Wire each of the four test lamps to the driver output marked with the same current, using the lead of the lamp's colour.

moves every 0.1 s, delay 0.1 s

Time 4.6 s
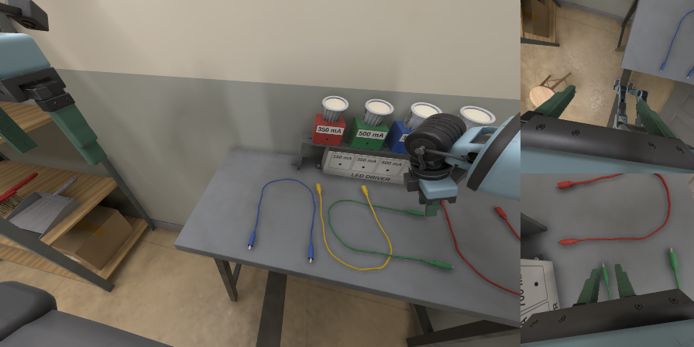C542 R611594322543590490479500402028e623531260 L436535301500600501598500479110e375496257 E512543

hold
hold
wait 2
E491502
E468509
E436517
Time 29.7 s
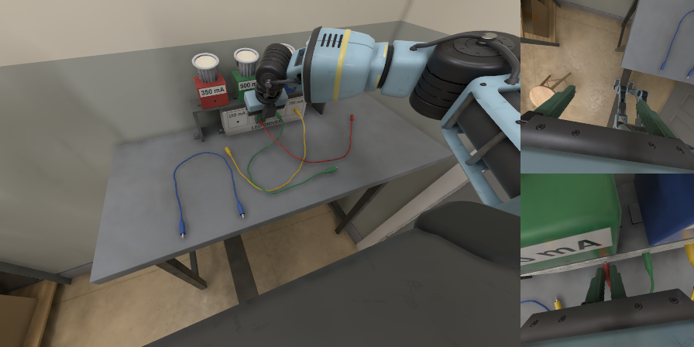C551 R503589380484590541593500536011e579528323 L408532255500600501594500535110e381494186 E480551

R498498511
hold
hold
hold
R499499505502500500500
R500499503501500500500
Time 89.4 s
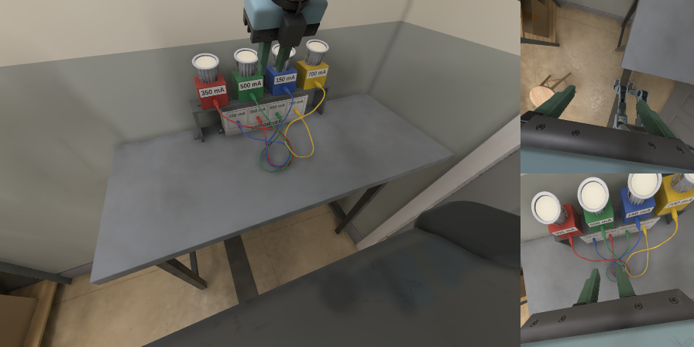C551 R508538351485591539593500536028e591500312 L408533255500600501594500535110e381494185 E480551

hold
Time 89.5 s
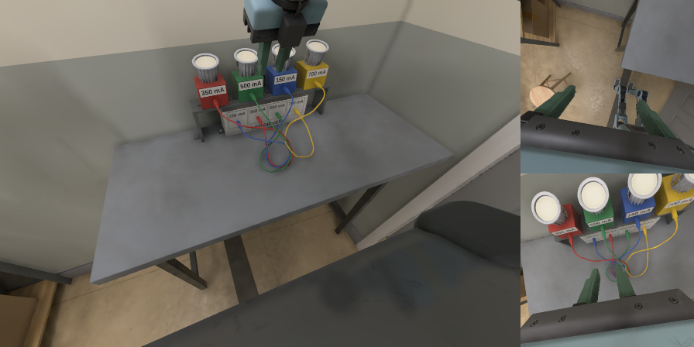C551 R508538351485591539593500536028e591500312 L408533255500600501594500535110e381494185 E480551

done
